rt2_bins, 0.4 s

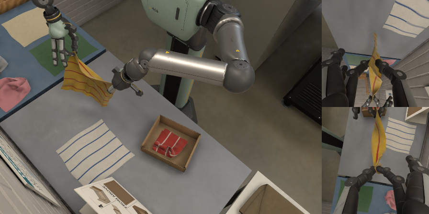R 503 -190 359, -2 37 -93, 98 19 5, 0, tips 0 -6 145, 23 78 145, 0 9 148, -23 87 141. L 488 11 278, 8 -50 -86, 100 9 5, 0, tips 0 8 146, 23 -77 145, 0 -9 148, -23 -77 145. Base. Camera 903 499 1202, -44 -26 -86, -62 78 8

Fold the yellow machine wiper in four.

0 128 127 112 152 136 116 255 128 128 128 128 128 128 128 128 128 128 128 128 133 137 139 157 133 122 255 128 128 128 128 128 128 128 128 128 128 128 128 128 128 128
